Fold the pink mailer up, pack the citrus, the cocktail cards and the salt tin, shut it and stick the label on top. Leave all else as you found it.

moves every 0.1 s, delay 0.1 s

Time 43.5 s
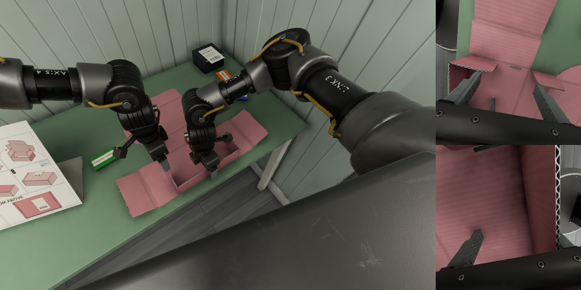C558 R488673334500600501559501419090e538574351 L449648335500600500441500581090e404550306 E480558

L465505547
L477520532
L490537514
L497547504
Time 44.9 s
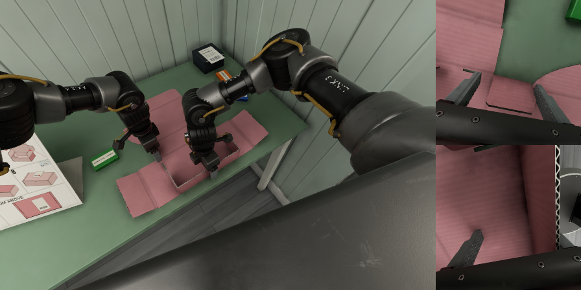C558 R488673334500600501559501419090e538574351 L440667348500600500441500581090e410564306 E480558

hold
L499502502
hold
hold
L503498498500502500500
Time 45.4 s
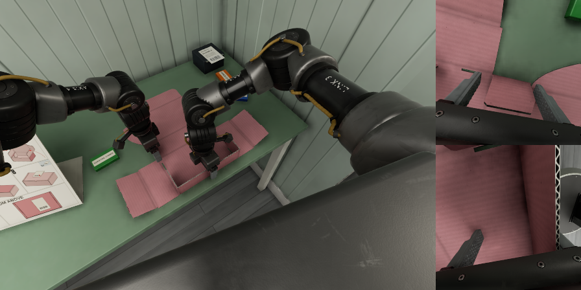C558 R488673334500600501559501419090e538574351 L440667348500600500441500581090e410564306 E480558

L506493495499503499500
L508486492
L510481488498501499500e494481499
L512480484497501499500
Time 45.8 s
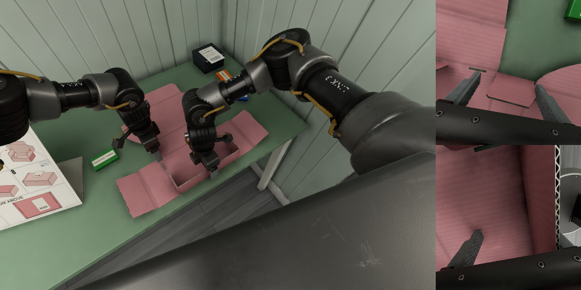C558 R489673334500600501559501419089e539574350 L442662346500600501443499582091e409559306 E480558

L514482480496501498500
L516487477
L517490475496501497500
L517495474
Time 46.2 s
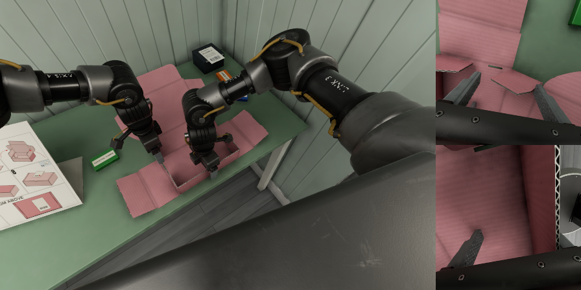C558 R488673334500600501559501419090e539574351 L447654338501600500444501583091e406554306 E480558

L518499474496500497500
L518503474496500497500
L517507476496500498500
L514509479496500498500
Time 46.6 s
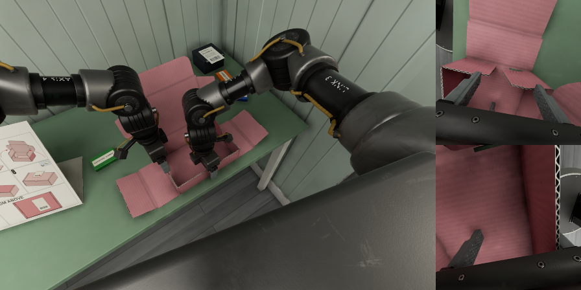C558 R488673334500600501559501419090e538574351 L453653329502600498443503582090e405554305 E480558

L512510483
L507508490
hold
hold
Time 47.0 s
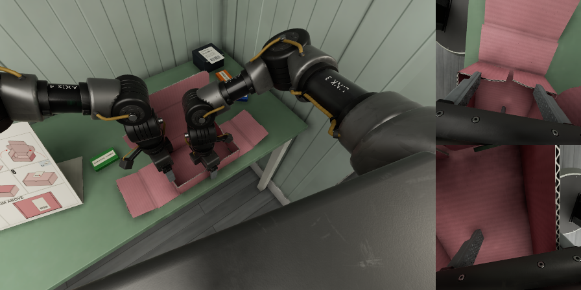C558 R488673334500600501559501419090e538574351 L457655324503600497443504582091e406557306 E480558

hold
L502507497500501501500
R500506500 L502509497503501503500e507502502
R500496499497501498500 L502510497503500502500e506502502
R499481499497503498500
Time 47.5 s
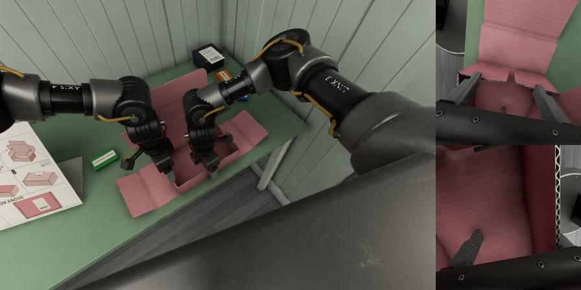C558 R489673334500600500559500419090e538574351 L457655324500600500444500583089e407555306 E480558

R499459499498503499500
R501444501500500500500e502454508
R512446509503491500500e511447509
R523458520505482500500e522456508
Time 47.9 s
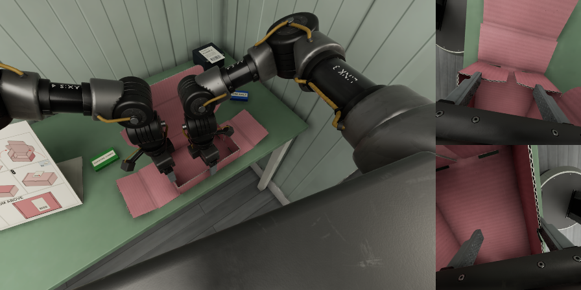C558 R489656333500600500558500418090e541558353 L458654323501600500443501582089e407555306 E480558

R538477534507470500500e542472507
R549490546509460500500e558484506
R555497551510455500500e571494502
R555498551511455500500e577496495 Le504506501
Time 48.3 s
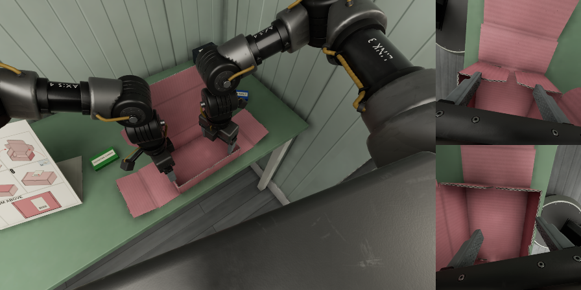C558 R503647346498600509584507446090e556550355 L458654323501600500443501582089e408555306 E480558

R553498549511456500500e577497489 Le504508501
R550497546511457500500e574497483
R533498531508471500500e549499486
R513500513e519499493
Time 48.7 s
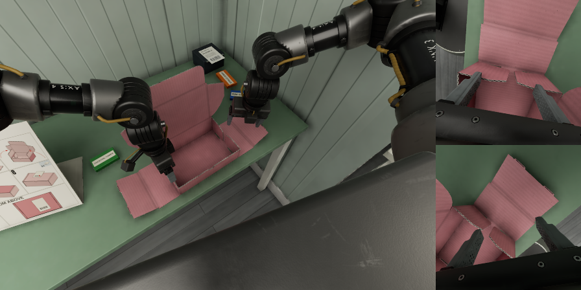C558 R527646367487597521599511512090e590549350 L458654323501600499443501582089e407555306 E480558

R500500503
R498501500500500500500
hold
hold
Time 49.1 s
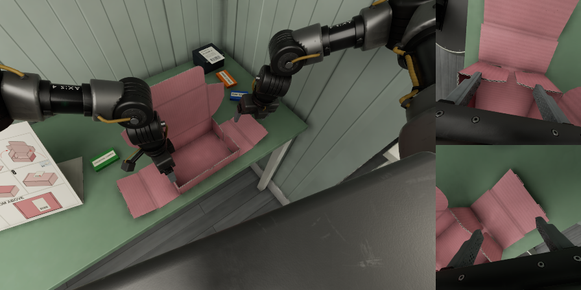C558 R528647369486597522598511518090e592550350 L458655323502600500443501582089e408555306 E480558

R511510520500489497460
R521520539500479494460
R527526548501474493460
R525526545501475494460
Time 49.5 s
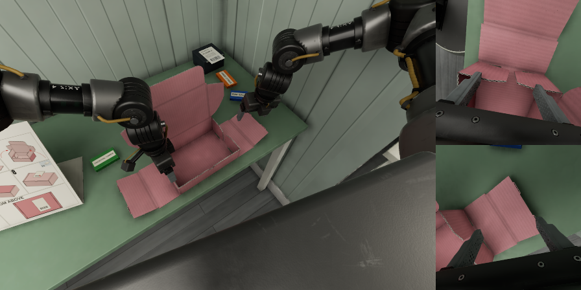C558 R532651376487597520595507531084e592551350 L458655324502600500443501582089e407555306 E480558

R518529534501480495460
R510532522501487497460
R503536509501494499460e490528502
R498535502501498500472e494528499
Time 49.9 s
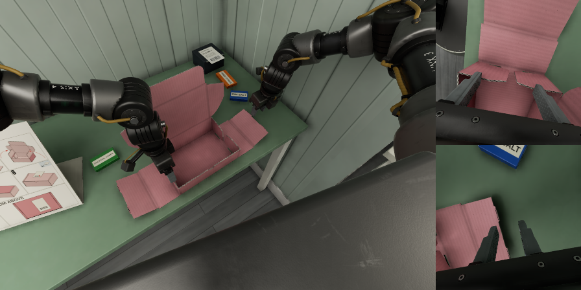C558 R540664390488598517582500557020e588560350 L458655323501600500443501582089e407555306 E480558

R493522496502500501500
R488503493503500502500
R487488491504500503500
R488482492504500503500
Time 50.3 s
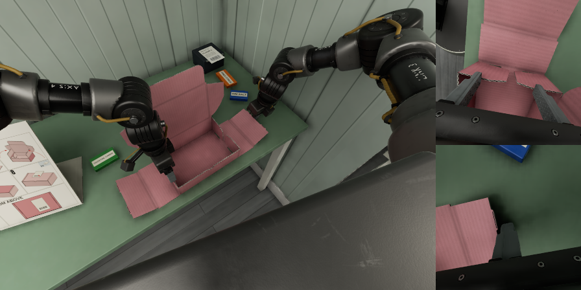C558 R537670388486597520581500558000e589563350 L458654323501600499443501582089e407555305 E480558

R485480489504500503500
R480482486505500504500
R475488482506500506500
R472494479507499506500
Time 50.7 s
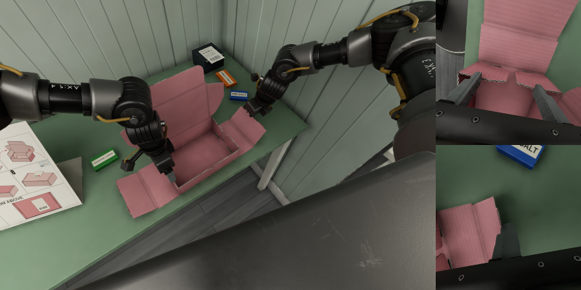C558 R531661385482594528582499558000e592560349 L458654323501600499443501582089e407555306 E480558

R472492480507499506500
R473484482506500505500
R475480483504500503500e491490505
R473479481
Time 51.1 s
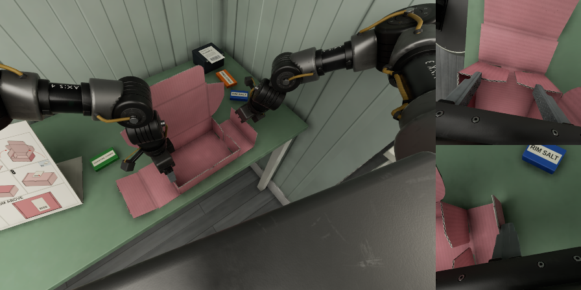C558 R521656377475590537582499557000e591560349 L458654323501600499443501582089e407555305 E480558

R471481480
R470485479
R469490479
R468495478
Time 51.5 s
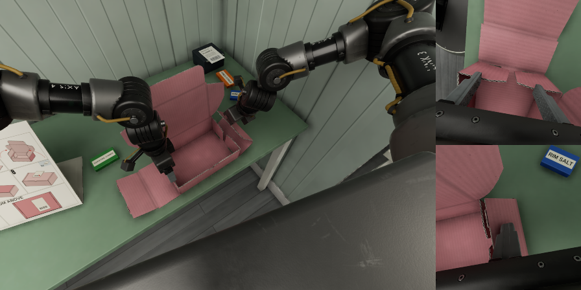C558 R510649369474589537581499558000e580556353 L458654323501600499443501582089e407555306 E480558

R469501479
R472506481
R482506488e477504503
Re490499502
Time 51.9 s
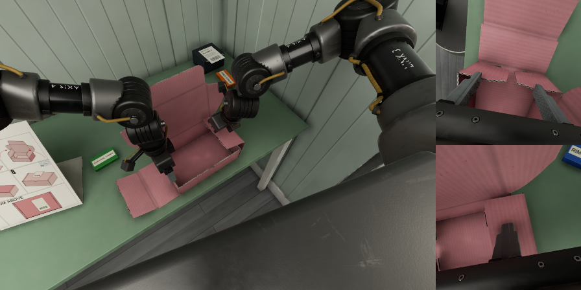C558 R498649361474589537581500558000e567558355 L458654323501600500443501582089e407555306 E480558

hold
hold
R500501501
R501501502500500500540
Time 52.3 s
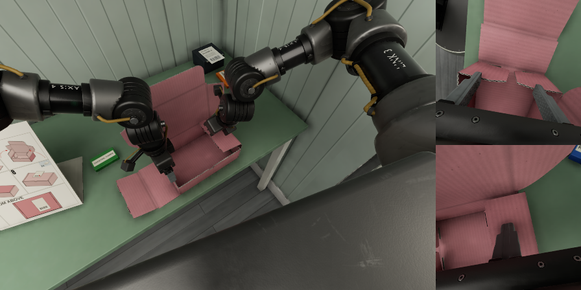C558 R497649360474589537581500558000e567557355 L458655323501600499443501582089e407555306 E480558

R505501505500500500540
R507502507500500500540
R508503507500500500540
R508502507500500500540
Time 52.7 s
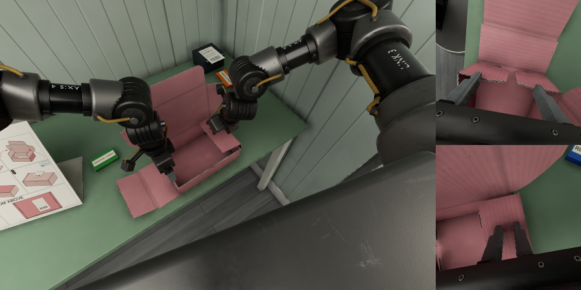C558 R500650362474589537581500558033e570557354 L458655323501600499443501582089e407555306 E480558

R508502507500500500532
R507506506
R504514504
R502523503
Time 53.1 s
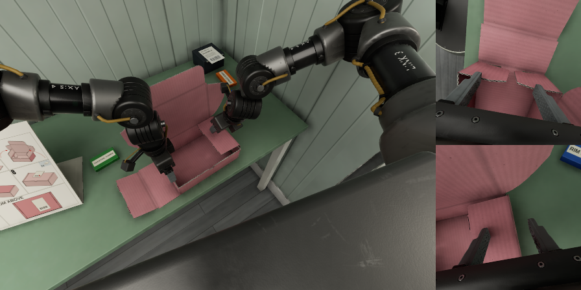C558 R502652364473589537581500558065e574559354 L458655323501600500443501582089e407555306 E480558

R502530502
R501526502
R501515501
R500505501
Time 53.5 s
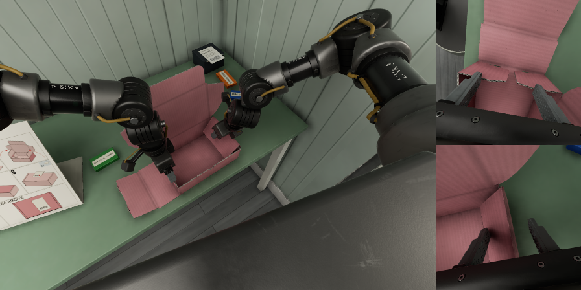C558 R503661364473589537581500558066e574566353 L458655323501600500443501582089e407555306 E480558

hold
hold
R500506501500500500460
R500511501500500500460
R501514501500500500460
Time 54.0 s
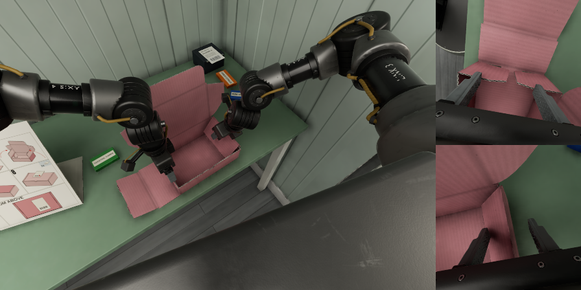C558 R503662365473589537581500558066e575568353 L458655323501600500443501582089e407555306 E480558

R501513502500500499460
R502509503500500499461
hold
hold
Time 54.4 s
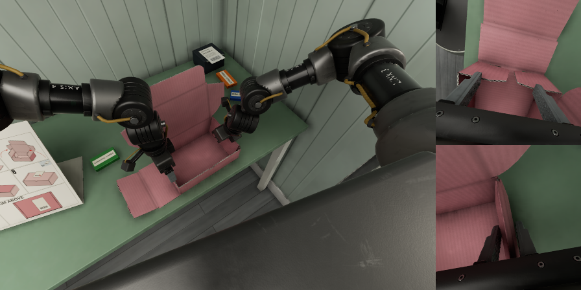C558 R503666364473589537581500558015e575570352 L458655324501600500443501582089e408555306 E480558

R501502502500500499495
hold
hold
hold
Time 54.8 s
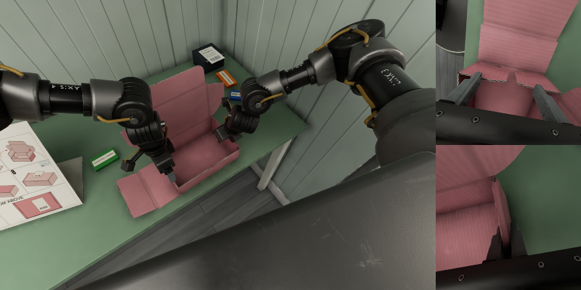C558 R503666365474589537581500558009e575570352 L458655324501600500443501582089e407555306 E480558

hold
hold
hold
hold
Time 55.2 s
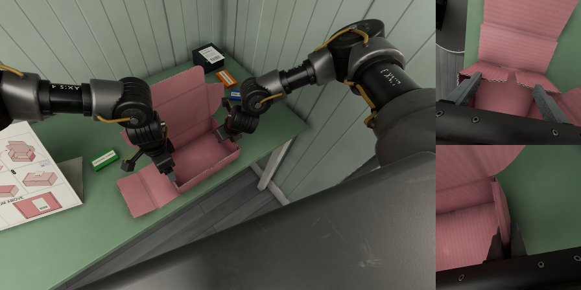C558 R503666365474589537581500558009e574570352 L458655323501600500443501582089e407555306 E480558

hold
hold
R500508501e497502500
R500514501
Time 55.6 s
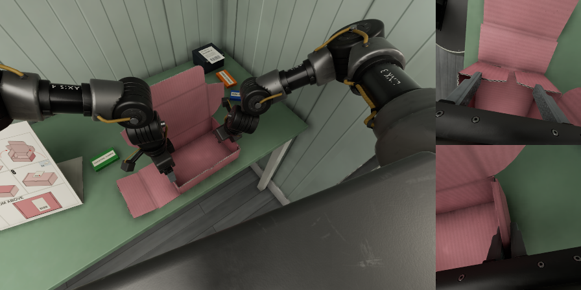C558 R503666365474589537581500558009e574570352 L458655324501600500443501582089e407555306 E480558

R500519501
R500523501
R500525501
R500525501
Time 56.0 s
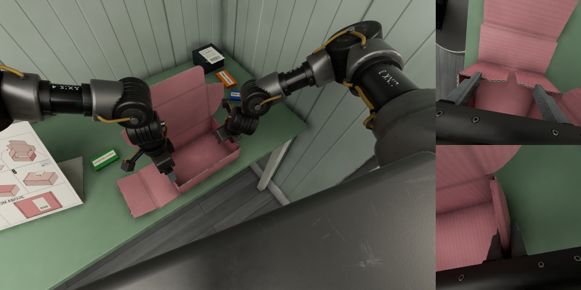C558 R503668366473589538581500558009e574571353 L458655324501600500443501582089e407556307 E480558

R500525501
hold
hold
hold
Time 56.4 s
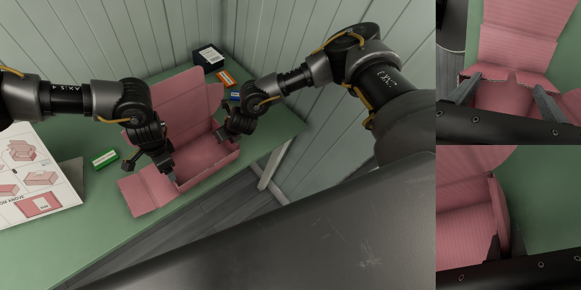C558 R503669366474589537581500558009e573572353 L458655324501600500443501582089e407556307 E480558

hold
hold
hold
hold
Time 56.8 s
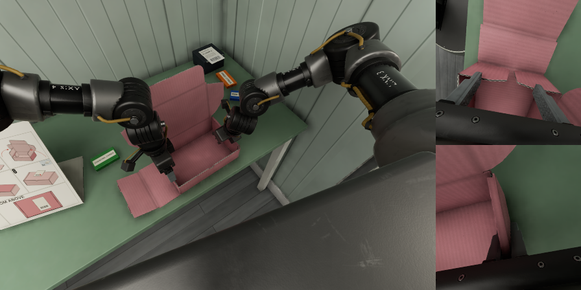C558 R503669366475590536582500558009e573572353 L458655324501600500443500582089e407556307 E480558

hold
hold
hold
hold
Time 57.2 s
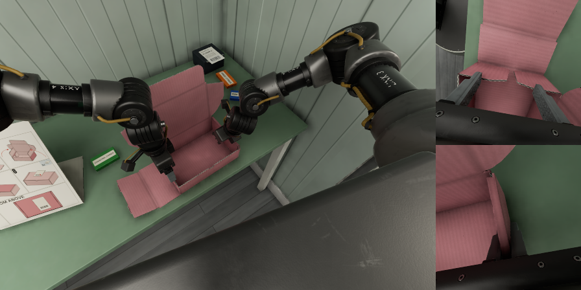C558 R503669366475590536582500558009e573572353 L458655324501600500443500582089e407556307 E480558

R499514502
R499507502
R499500502
R499494502
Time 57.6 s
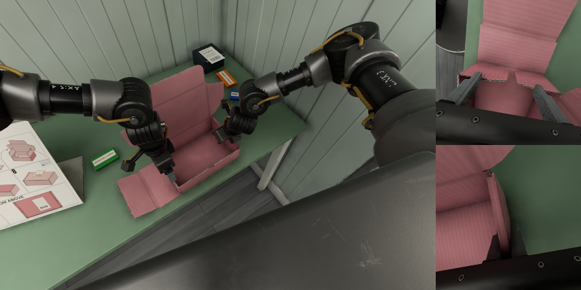C558 R504669365475590536582500558009e573571352 L458654323501600500443500582089e407555306 E480558

R499493502
R499495502
hold
hold
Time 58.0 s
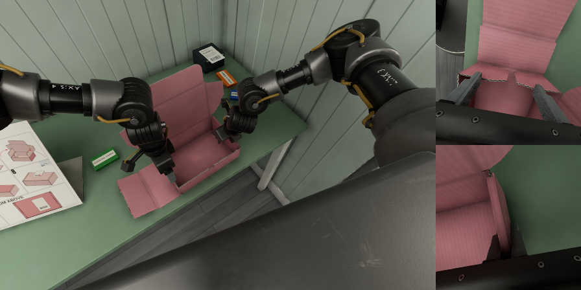C558 R504667364476590536582498558009e573570353 L458654323501600500443500582089e408555306 E480558

hold
R499499502501499503495
hold
hold
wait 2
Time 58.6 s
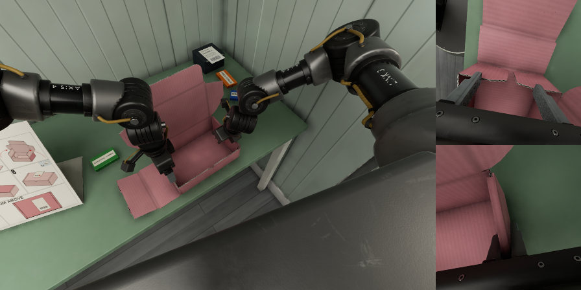C558 R504668364476590536582498558009e572570353 L458654323500600500444500583089e408555306 E480558

hold
R499504502
R499510502
R499512502
R499513502
R499516502
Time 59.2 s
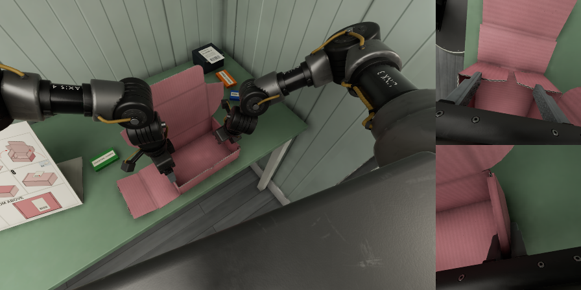C558 R503669365475590535582500558009e573572352 L458655324501600500443500582089e407555306 E480558

R499520502
hold
hold
R499514502502500502510
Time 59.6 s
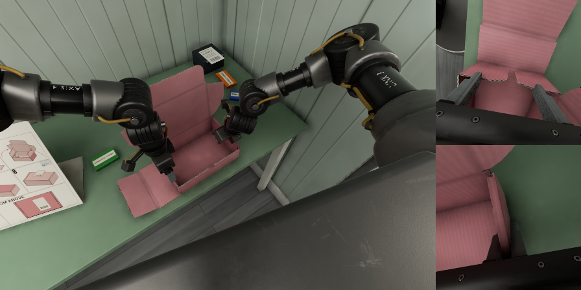C558 R503669366475590535581500558009e573572353 L458655324501600501443500582089e407556307 E480558

R499507502502500502505e501504499
R498500502e501497501
R498494502e502495501
R498493502e505497500
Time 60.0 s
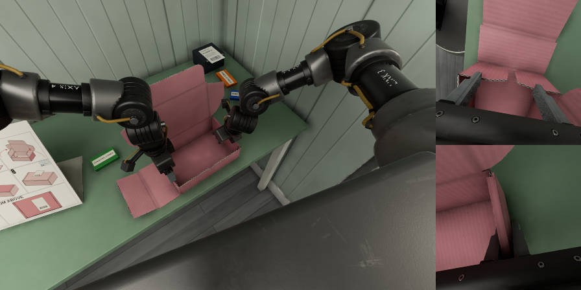C558 R504668365475590535582500558014e573570353 L458654323501600500443500582089e407555306 E480558

hold
hold
R500501501
hold
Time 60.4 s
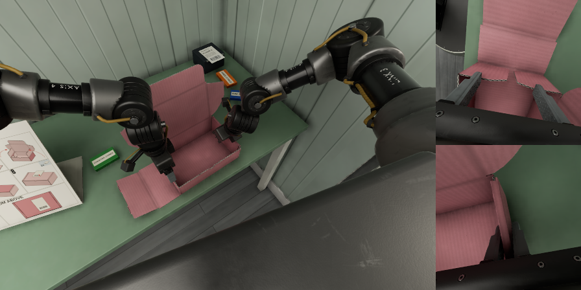C558 R503667365474589537581500558014e574570352 L458654323501600500443500582089e407555306 E480558

hold
L499512499500500501489
hold
L499513499
hold
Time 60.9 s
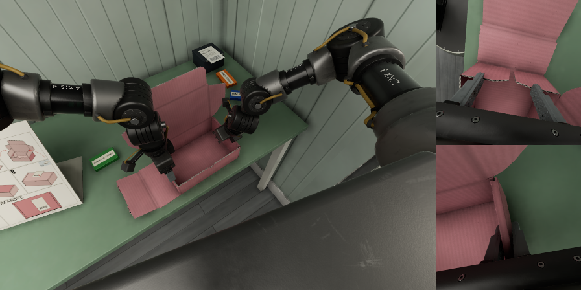C558 R503667365474589537581500558014e574570352 L458655323501600500443501582077e408555306 E480558

L500511499
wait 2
R501500501500500500494
R502500500
R502500500
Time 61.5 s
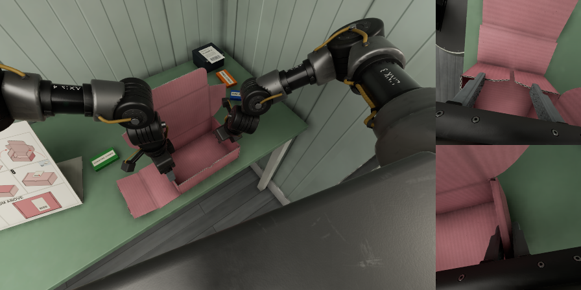C558 R504667365473589537582500558009e574570352 L458655323501600500443501582077e408555306 E480558

hold
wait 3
R501506501500500500500
R501512501
R501516500
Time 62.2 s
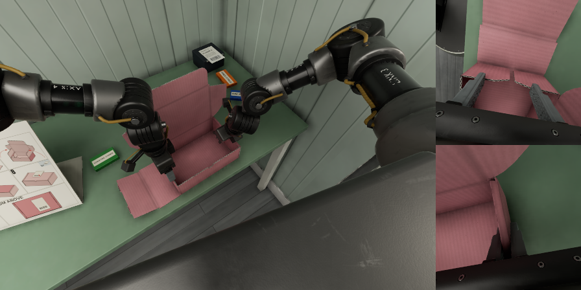C558 R504667365474589538582500558009e574570352 L458655324501600500444500583077e408555306 E480558

R501520500
R501522500
R501523501
R501522501
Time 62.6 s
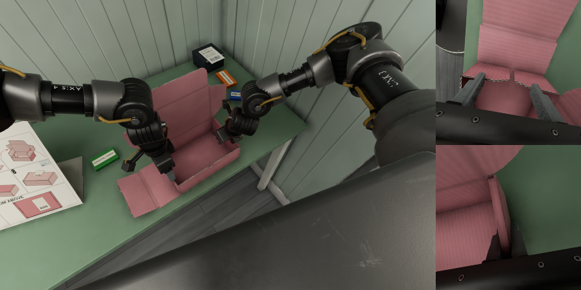C558 R504669365474589537582500557010e574572353 L458655324501600500443500582077e408556307 E480558

R501521501500500501497
hold
R500519502
hold
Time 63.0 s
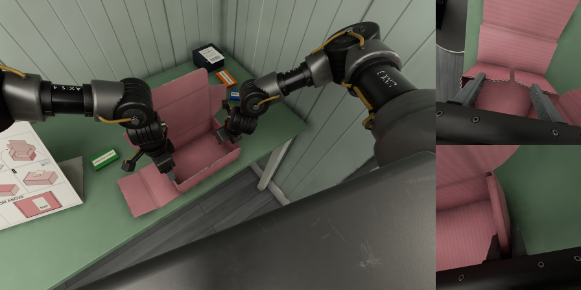C558 R504669365476590535582500557009e573571353 L458655324501600500443500582077e408556307 E480558

hold
L500511499500501501500
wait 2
R500515502
R500512502
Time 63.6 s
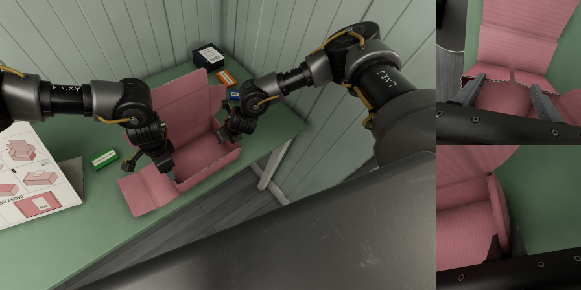C558 R504669365476590535582500557009e573571353 L458655324501600500443500582077e407556307 E480558

R500511502
hold
hold
L497498498501505503483
